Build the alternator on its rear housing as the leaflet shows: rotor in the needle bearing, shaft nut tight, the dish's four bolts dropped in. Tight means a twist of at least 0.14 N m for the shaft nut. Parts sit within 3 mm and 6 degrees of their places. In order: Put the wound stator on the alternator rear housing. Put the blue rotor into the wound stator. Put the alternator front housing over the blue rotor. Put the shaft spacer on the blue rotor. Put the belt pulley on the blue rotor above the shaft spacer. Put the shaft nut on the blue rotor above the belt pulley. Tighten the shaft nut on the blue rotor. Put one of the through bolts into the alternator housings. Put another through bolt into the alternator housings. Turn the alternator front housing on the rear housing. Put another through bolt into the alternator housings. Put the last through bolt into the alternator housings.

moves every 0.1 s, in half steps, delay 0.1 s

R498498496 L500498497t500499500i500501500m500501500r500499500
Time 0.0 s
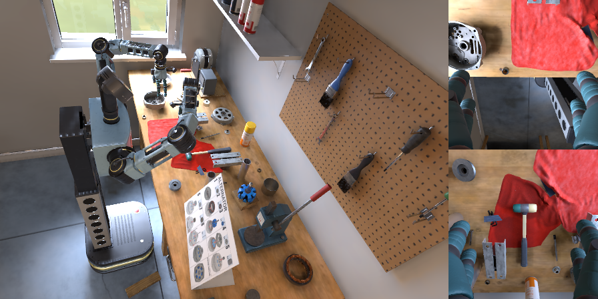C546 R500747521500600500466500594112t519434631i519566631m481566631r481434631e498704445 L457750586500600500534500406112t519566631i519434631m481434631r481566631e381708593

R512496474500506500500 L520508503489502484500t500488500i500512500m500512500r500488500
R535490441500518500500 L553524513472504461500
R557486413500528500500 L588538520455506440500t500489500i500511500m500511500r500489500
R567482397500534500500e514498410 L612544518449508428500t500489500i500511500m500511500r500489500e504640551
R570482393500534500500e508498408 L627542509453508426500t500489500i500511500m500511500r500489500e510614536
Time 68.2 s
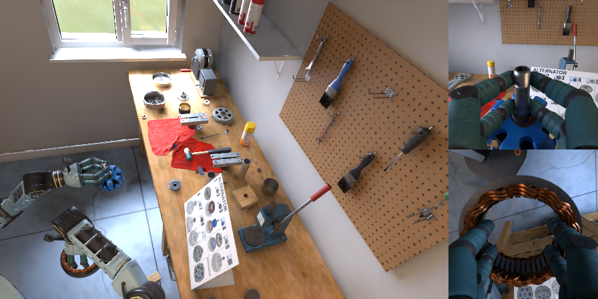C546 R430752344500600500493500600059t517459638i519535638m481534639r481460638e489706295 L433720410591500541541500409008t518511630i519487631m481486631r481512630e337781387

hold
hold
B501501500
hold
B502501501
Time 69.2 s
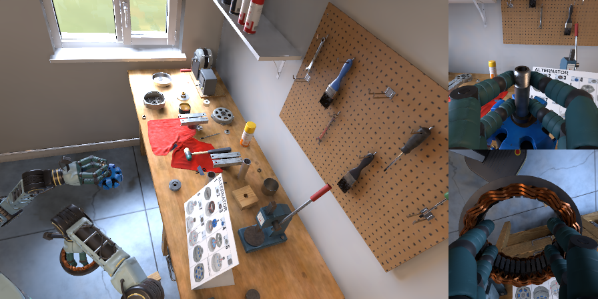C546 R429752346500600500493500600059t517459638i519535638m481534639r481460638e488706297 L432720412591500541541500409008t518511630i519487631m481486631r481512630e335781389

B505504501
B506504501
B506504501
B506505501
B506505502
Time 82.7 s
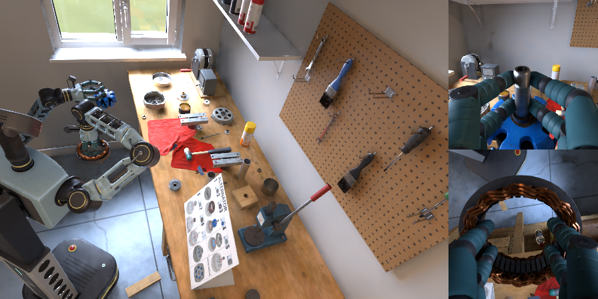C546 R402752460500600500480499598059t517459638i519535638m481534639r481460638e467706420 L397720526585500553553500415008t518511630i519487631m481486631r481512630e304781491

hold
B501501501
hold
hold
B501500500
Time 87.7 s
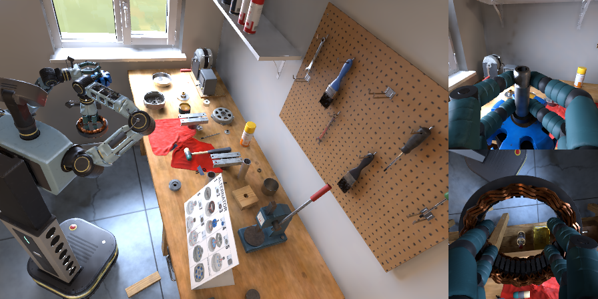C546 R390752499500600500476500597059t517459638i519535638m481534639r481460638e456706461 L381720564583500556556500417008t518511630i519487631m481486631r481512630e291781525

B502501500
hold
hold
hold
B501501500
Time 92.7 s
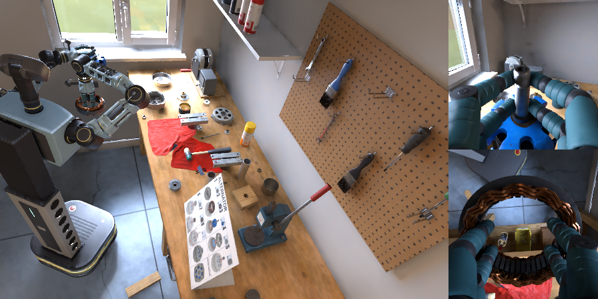C546 R376752537500600500472500596059t517459638i519535638m481534639r481460638e444706502 L365720602580500560560500420008t518511630i519487631m481486631r481512630e275781558

hold
B502502501
B509507502
B515512503
B514511503
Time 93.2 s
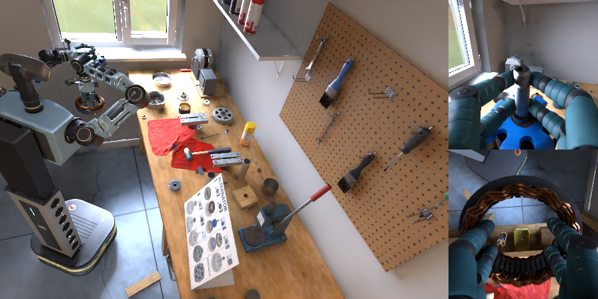C546 R375751538499600501471499596059t517459638i519535638m481534639r481460638e443706504 L364719603580500560560500420008t518511630i519487631m481486631r481512630e275781560

hold
hold
B501499500
B502498500
B503498500
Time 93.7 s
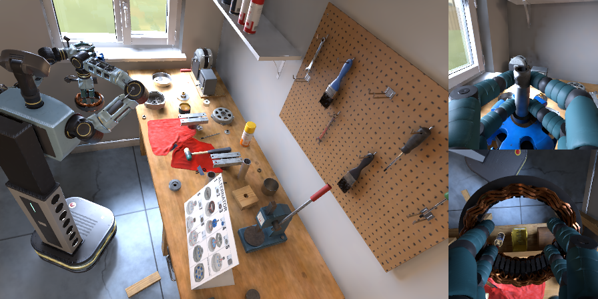C546 R373751542500600501471499596059t517459638i519535638m481534639r481460638e441706509 L361720607580500561561500420008t518511630i519487631m481486631r481512630e272781565

B504498500
B506498500
B507498501
B507498501
B507497501
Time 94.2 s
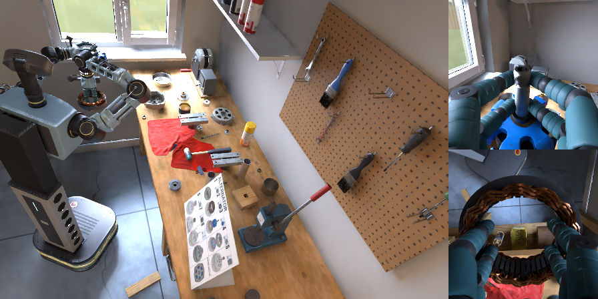C546 R375752546500600500471500596059t517459638i519535638m481534639r481460638e443706511 L363721611579501561561499421008t518511630i519487631m481486631r481512630e274781567

B508497500
B509497501
B509497501
B510496501
B510496501
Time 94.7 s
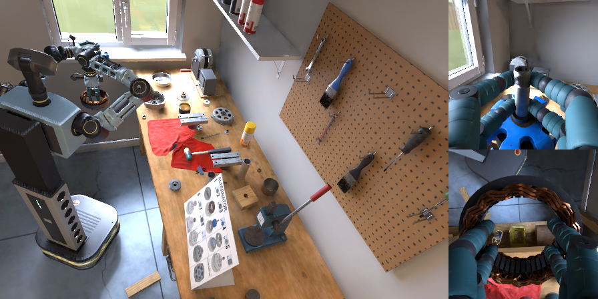C546 R378752550500600500470500596059t517459638i519535638m481534639r481460638e446706515 L366720615579501561561500421008t518511630i519487631m481486631r481512630e277781570

B510496501
B510497501
B510497501
B510496501
B510496501
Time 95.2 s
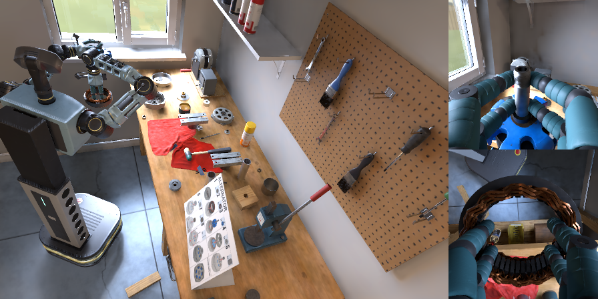C546 R381752554500600500470499595059t517459638i519535638m481534639r481460638e449706520 L369720619579500561561500421008t518511630i519487631m481486631r481512630e280781574

B510496501
B510497500
B509497500
B508497501
B508497501
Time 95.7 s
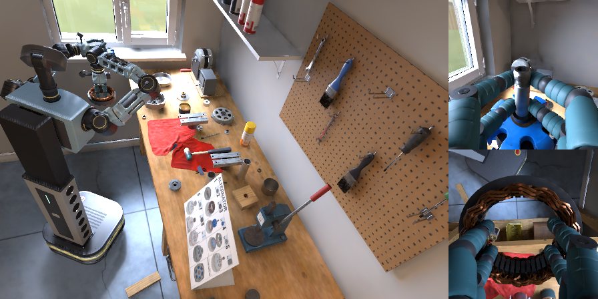C546 R384752559500600500470500595059t517459638i519535638m481534639r481460638e452706525 L372720624579500561561500421008t518511630i519487631m481486631r481512630e283781579

B507497501
B506498500
B505498500
B505498500
B504499501
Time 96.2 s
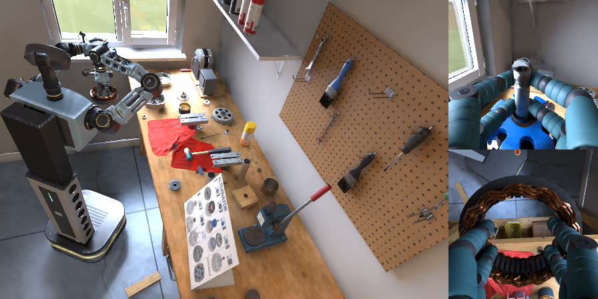C546 R386752562500600500470500595059t517459638i519535638m481534639r481460638e455706528 L374720626579500562562500421008t518511630i519487631m481486631r481512630e285781581

B503499501
hold
hold
B501500500
B502499500
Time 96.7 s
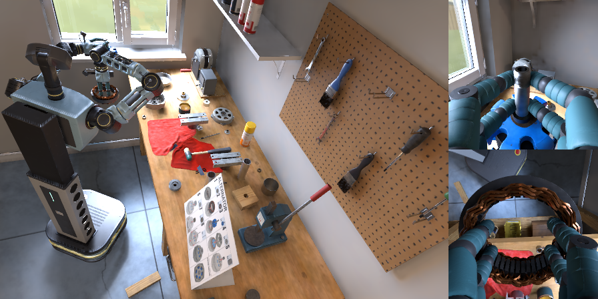C546 R387752563500600500470500595059t517459638i519535638m481534639r481460638e455706529 L374720627579500562562500421008t518511630i519487631m481486631r481512630e286781582

B503499500
B505499500
B506498500
B507497501
B508497501
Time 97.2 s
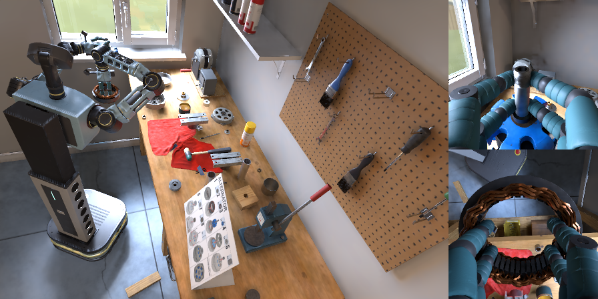C546 R388752565500600500470500595059t517459638i519535638m481534639r481460638e457706531 L376720629579500562562500421008t518511630i519487631m481486631r481512630e287781584

B509497501
B510496501
B510496501
B510497501
B509497501
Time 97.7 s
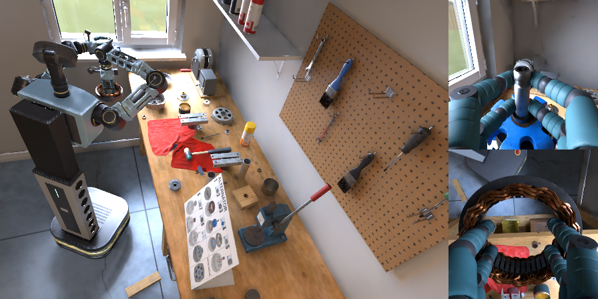C546 R391752569500600500469500595059t517459638i519535638m481534639r481460638e460706536 L379720634578500562562500422008t518511630i519487631m481486631r481512630e290781588

B509497501
B509497500
B508497500
B506497501
B505498501
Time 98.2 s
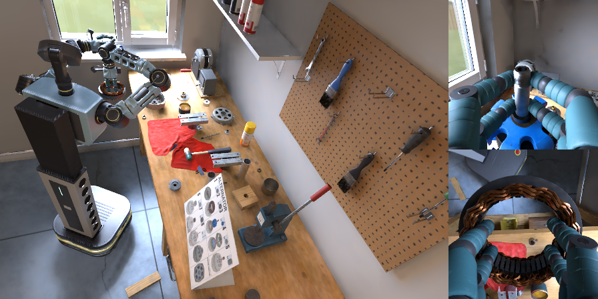C546 R394752573500600500469500595059t517459638i519535638m481534639r481460638e462706540 L381720638578500562562500422008t518511630i519487631m481486631r481512630e293781592

B503499500
B502499500
hold
B501500500
B502500500
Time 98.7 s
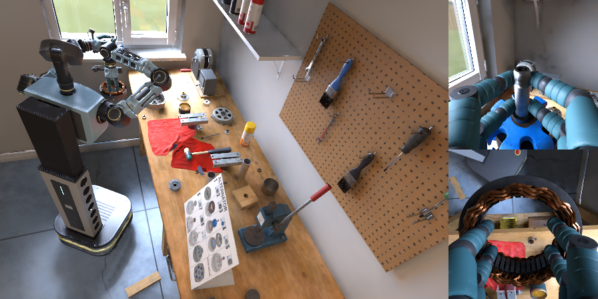C546 R395752574500600500469499595059t517459638i519535638m481534639r481460638e464706541 L382720639578500562562500422008t518511630i519487631m481486631r481512630e294781593

B504499500
B506498501
B507497501
B508497501
B509497501
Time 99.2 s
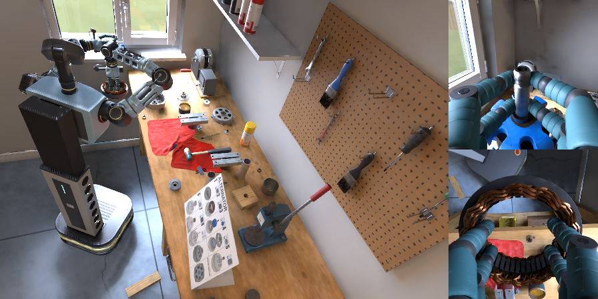C546 R396752577500600500469500595059t517459638i519535638m481534639r481460638e465706544 L383720641578500563563500422008t518511630i519487631m481486631r481512630e295781595

B509497501
B510496501
B510496500
B510496500
B509497501
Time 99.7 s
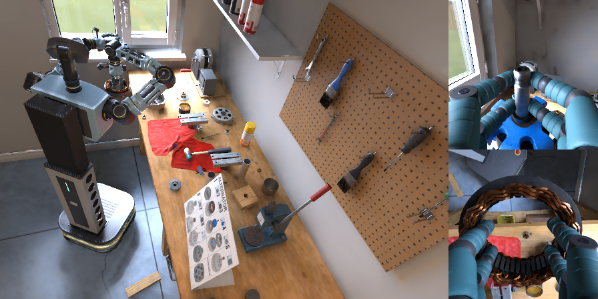C546 R399752581500600500468500595059t517459638i519535638m481534639r481460638e468706548 L386720646578500563563500422008t518511630i519487631m481486631r481512630e298781599

B508497501
B508497501
B507497501
B505498501
B504499500
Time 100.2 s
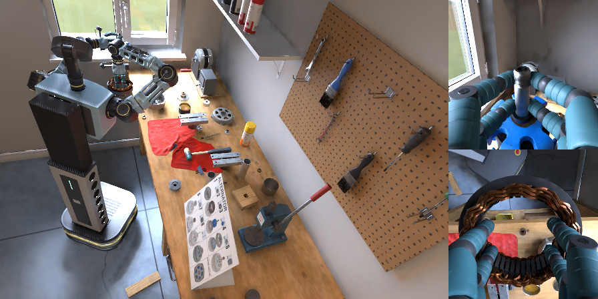C546 R402752585500600500468500595059t517459638i519535638m481534639r481460638e471706552 L388720649578500563563500422008t518511630i519487631m481486631r481512630e301781603

hold
hold
B501499500
B502499500
B504499501
